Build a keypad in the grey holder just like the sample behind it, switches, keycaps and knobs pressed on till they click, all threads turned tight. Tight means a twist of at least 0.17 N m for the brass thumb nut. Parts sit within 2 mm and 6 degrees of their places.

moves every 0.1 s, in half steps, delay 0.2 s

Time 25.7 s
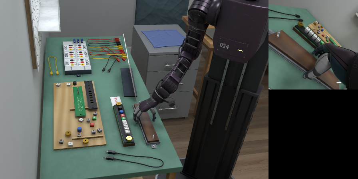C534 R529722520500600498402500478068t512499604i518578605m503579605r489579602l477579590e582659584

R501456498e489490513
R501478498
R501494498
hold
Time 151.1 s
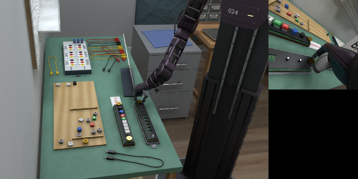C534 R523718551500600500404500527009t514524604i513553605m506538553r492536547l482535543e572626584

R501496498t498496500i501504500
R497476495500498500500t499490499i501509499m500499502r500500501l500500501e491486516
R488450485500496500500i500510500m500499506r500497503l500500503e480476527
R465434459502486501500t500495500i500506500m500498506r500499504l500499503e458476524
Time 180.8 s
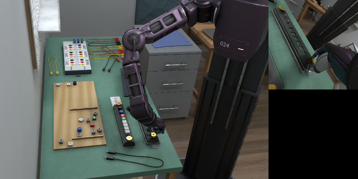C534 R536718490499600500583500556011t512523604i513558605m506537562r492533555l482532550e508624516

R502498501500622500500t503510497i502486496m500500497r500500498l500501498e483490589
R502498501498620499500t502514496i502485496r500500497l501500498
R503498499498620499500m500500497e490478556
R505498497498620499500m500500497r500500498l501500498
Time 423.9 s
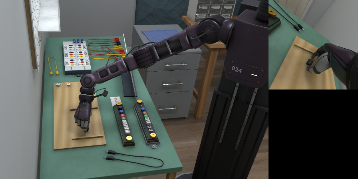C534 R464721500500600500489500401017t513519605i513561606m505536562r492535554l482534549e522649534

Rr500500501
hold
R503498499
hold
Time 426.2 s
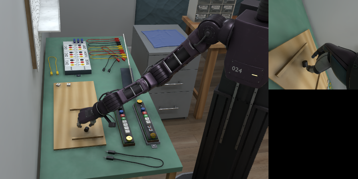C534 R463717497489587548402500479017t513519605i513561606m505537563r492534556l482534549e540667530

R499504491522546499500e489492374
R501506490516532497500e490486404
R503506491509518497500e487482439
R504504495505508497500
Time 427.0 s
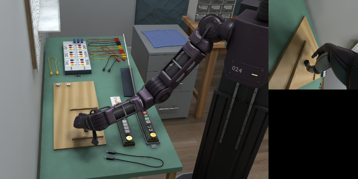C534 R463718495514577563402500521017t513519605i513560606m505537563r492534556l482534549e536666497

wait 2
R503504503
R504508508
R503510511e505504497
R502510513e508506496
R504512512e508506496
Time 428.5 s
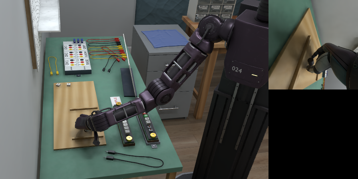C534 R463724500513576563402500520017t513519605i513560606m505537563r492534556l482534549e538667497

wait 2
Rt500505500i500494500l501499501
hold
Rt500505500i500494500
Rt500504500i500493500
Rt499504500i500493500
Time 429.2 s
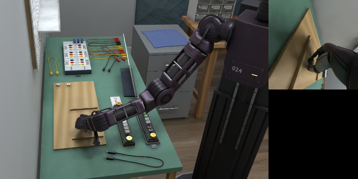C534 R463724500513576563402500520012t513522605i513557606m505537563r492534556l482533550e538667497

Rt500504500i501493500
Rt500504499i501495498
Rt501510497i502490496m500500498r500500498l500500499
Rt502515495i503485494m500500497l500500498
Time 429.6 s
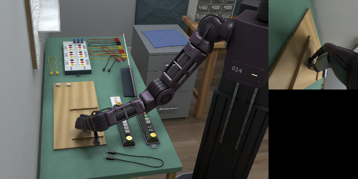C534 R463724500513576563402500520007t512524605i513552607m505537563r492534556l482533550e538667497

Rt502516494i502485494r500500497
Rt502517494i502485494m500500497l501500498
Rt502516495m500500497r500500498l501500498
Rt502515495r500500498
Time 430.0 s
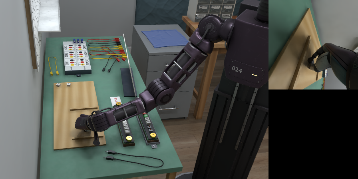C534 R463724500513576563402500520005t513526604i514550606m505537560r492534554l482533548e538667497

Rm500500497r500500498l500500498
hold
Rm500500497r500500498l500500498
hold
hold
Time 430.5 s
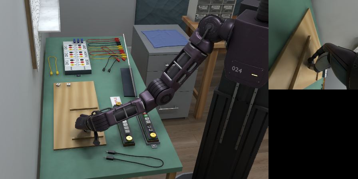C534 R463724500513576563402500520006t513525604i514550605m506537556r492534551l482533546e538667497

Rm500501498r500501498l500501499
hold
R503492499497500501500
R502482501494500500500
R504478501480498502500r500501499l500501499e529520508
R503478503461494508500e551530506
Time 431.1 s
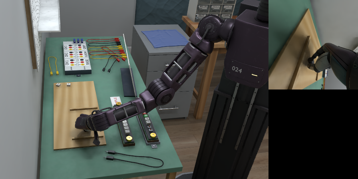C534 R463723500513577562402500520006t513525604i514550605m506538553r492535548l482534544e539668497

R506482508448492512500e558532517
R504484512443490513500e545526536
R503488511442490510500e534520551
R501490509442490508500e525516552
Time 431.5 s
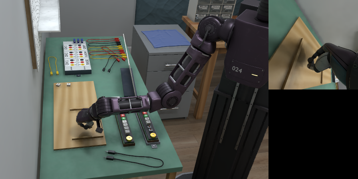C534 R464719500507592538401501516006t513525604i514550605m506538553r492535548l482535543e547673499

R502490507442490508500e519510551
R504492508441490508500
R504496508439490505500
R502504507439490505500
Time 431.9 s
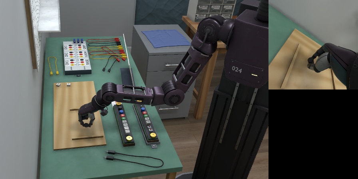C534 R464718500500600498400500508006t513525604i514550605m506538553r492535548l482535543e553676509

R502510507438490503500
R502512507438490503500
R502512507443492500500
R500512506451492501500
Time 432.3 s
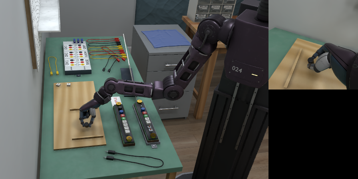C534 R464718501500590457400500501006t513525604i514550605m506538553r492535548l482535543e554676519

R499510502464494501500
R501510498477496501500
R503508499487500500500
hold
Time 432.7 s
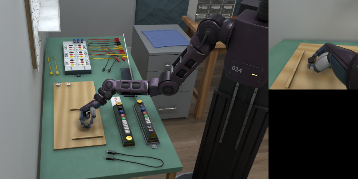C534 R463720501503573432400500496006t513525604i514550605m506538553r492535548l482535543e550674524

R503500499
hold
hold
hold
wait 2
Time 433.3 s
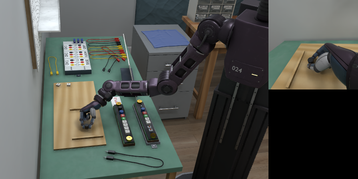C534 R464721501503571429400500496006t513525604i514550605m506538553r492535548l482535543e549673524

R501502498
R501506498
R501508498
R503508499
R502508501t503516495i502485495r499501499
R502508501
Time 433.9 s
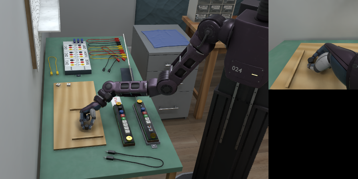C534 R464722501503571429400500496006t513525604i514550605m506538553r492535548l482535543e548673524

R501504498
hold
hold
hold
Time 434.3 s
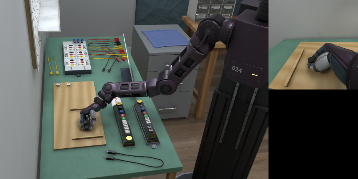C534 R464724501503570429400500496006t515526604i513551606m506538553r491536547l482535543e548673524

Rt500508498i501492498
Rt499500500i500499500
Rt500498500i500502500
Rt500496500i500504500
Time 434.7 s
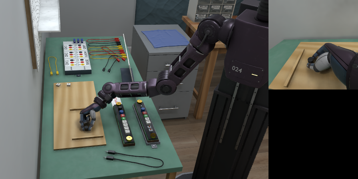C534 R464724501503571429400500496006t515526604i513551606m506538553r491536547l482535543e548673524

Rt500492500i500510499m500500502r500500501l500500501
Rt499492500m500497504r501497503l501498502
Rt498497500i500505499m500500505r500499504l500498504
Rm500500505r500497504l500499503
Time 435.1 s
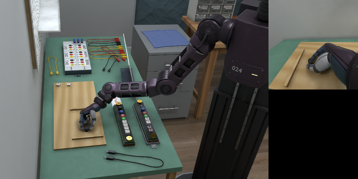C534 R464724501503571429400500496012t515522605i513556606m506538553r491536547l482535543e548673524

Ri500499500m500500505r500500505l500500502
Rm500500505l500501503
R501490498503496499500
R501476498508492501500r500500502l500500501
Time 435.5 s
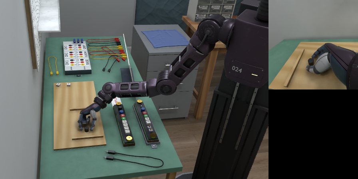C534 R464724501503571429400500496018t513518605i513561605m506537559r492533552l482533546e548673524

R501470498520482502500l500500501
R500476494538466506500l501499501
R498484493551454511500
R499488491556450514500
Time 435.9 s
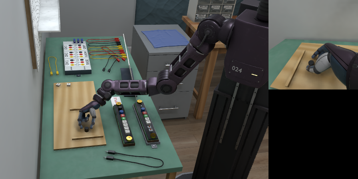C534 R464721501507575434401500490017t513519605i513560605m506537562r492534555l482534549e548673525

R501490492554450520500e484488511
R503490492553450524500
R505490491546452526500
R506488494538460525500
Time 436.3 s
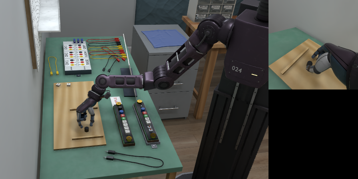C534 R463719501514594470409500458017t513519605i513560605m506537562r492534556l482533550e544669529

R504488495525472519500
R502486494
R502488494501496503500
hold
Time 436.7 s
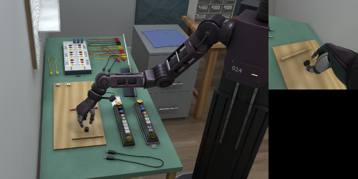C534 R464717501501600499425500434017t513519605i513560605m506537562r492534556l482533550e544669532

R501498498500500500500
hold
hold
R503498499
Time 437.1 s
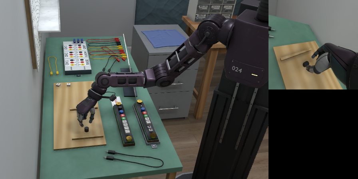C534 R464715500500600500426500433017t513519605i513560605m506537562r492534556l482533550e544669532

hold
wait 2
R504518501
R505534504
R504538501
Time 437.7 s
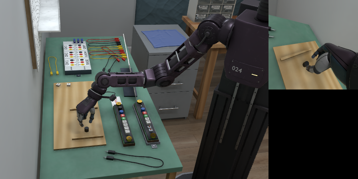C534 R464715500500600500426500433017t513519605i513560605m506537562r492534556l482533550e544669532

R503528499
R503514499
hold
hold
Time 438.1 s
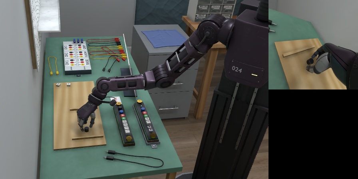C534 R464722501500600500426500433017t513519605i513560605m506537562r492534556l482533550e544669531

Rt500505500i500495500
hold
Rt500505500i500495500
Rt499504500i500495500
Rt499504500i500495500
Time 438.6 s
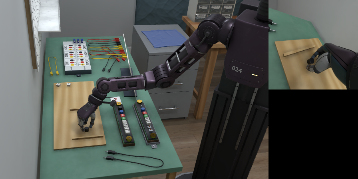C534 R464723501500600500426500433013t513522605i513557605m506537562r492534556l482533550e544669531

Rt499504500i500495500
Rt500503499i500497499
Rt501508497i501492497m500500498r500500499l500500499
Rt502514495i502487495m500500497r500500497l500500498
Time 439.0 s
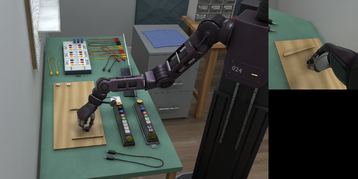C534 R464723501500600500426500433008t512525605i513553606m506537562r492534556l482533550e544669531

Rt502515495i502486495
Rm500500497l501500498
R501498498m500500497r500500498l501500498e492490518
Rr500500498e485478539
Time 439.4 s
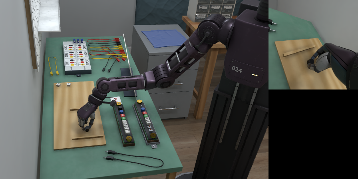C534 R464723501500600500426500433006t513526604i513552605m506537560r492534553l482533548e544669531

Rm500500497r500500498l500500498e480468548
Re476464547
R502492501m500500498r500500498l500500498e477464543
R503468499m500500498r500500498e487472538
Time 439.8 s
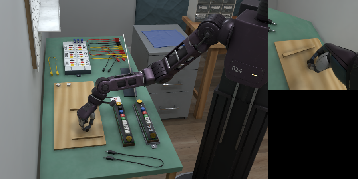C534 R464723501500600500426500433006t513526604i513552605m506537557r492533551l483533546e542666537

R513444504498504499500
R541430524498510499500
R570436544500518500500m500501498r500501499l500501499
R596460561500524500500
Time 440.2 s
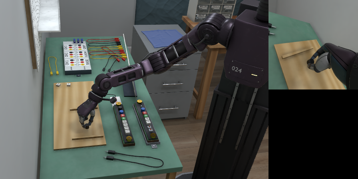C534 R465717501500600500425500433006t513526604i513552605m506537554r492533549l482533544e540660546

R608486569500528500500
R615500574501530498500
R613502573501530498500r499501499l500501500e637508526
R613502573501530498500
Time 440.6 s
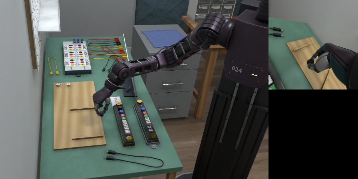C534 R482708512499600500416499446007t513526604i513552605m506538553r492534548l482534543e558660559

R611502573500530500500
R612502575503528499500
R608504569503524499500
R594508561501518498500
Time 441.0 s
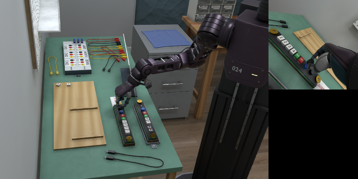C534 R504708528500600499407500464007t513526604i513552605m506538552r491535548l482535543e586660564

R572514545500512500500e575460502
R542524526e539476502
R518526510e511494497
R504518499501502498500e501502498
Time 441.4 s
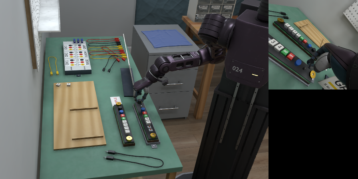C534 R523709541500600500403500477007t513526604i513552605m506538552r491535548l482535543e608652565

Re498502499
hold
hold
hold
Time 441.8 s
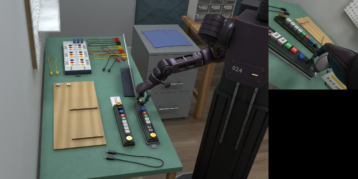C534 R525713542500600500402500479007t513526604i513552605m506538552r491535548l482535543e610652564

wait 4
R499500497
hold
hold
hold
R497500495
R494502492
hold
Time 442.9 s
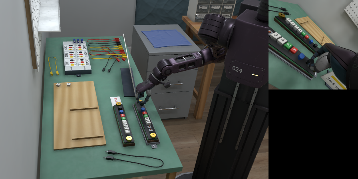C534 R525713542500600500402500479007t513526604i513552605m506538552r491535548l482535543e609652564

hold
R501502498
R501506498
R501508498
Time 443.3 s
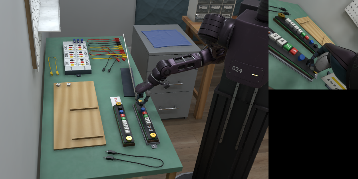C534 R524713541500600500402500479007t513526604i513552605m506538552r491535548l482535543e609653564

R501508498
R501506498
R499506497
R499504496
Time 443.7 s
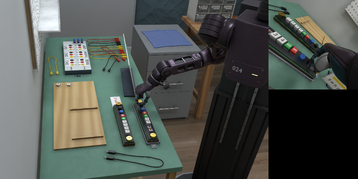C534 R524715542500600500402500479007t513526604i513552605m506538552r491535548l482535543e609653564

hold
hold
hold
R501500498t501507498i501493498
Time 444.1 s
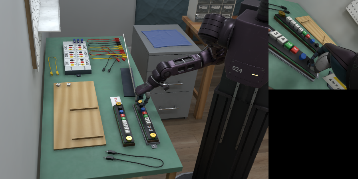C534 R524716541500600500402500479007t513526604i513552605m506538552r491535548l482535543e608654563

Rt500501500i500499500
Rt500498500i500502500
Rt500496500i500504500
Rt500494500i500507500m500500502r500500501l500500501
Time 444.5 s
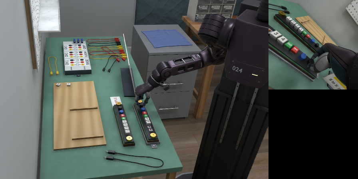C534 R524716542500600500402500479008t512525604i513552605m506538552r491535548l482535543e608654563

Rm500499506r500500503l500499503
Rm500498506r500499503
Rm499499506r500499506l501498505
R501494498m499500505
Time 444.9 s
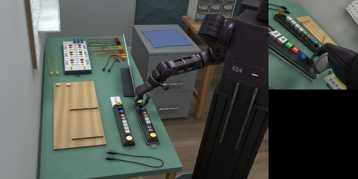C534 R524716541500600500402500479016t512520604i513559605m506538554r491535549l482535544e608654563

R501486498
R493480496r500500502
R481480494m500500501l500500501
R476486490
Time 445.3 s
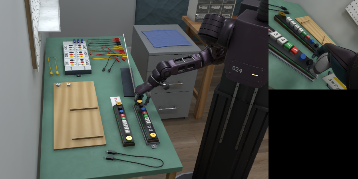C534 R524715541500600500402500479018t512518604i513560605m505537561r491534554l482533549e609653564

R478492491
R485498493
hold
R499504497
